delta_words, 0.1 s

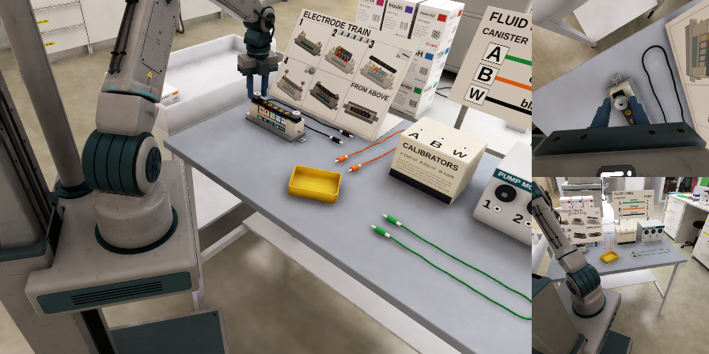R -6 551 1099, 0 100 0, 91 0 41, 34. Base. Camera 637, 2 62 78, 100 -4 0

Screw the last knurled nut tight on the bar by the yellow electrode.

R right 1 ccw 28 B500500500
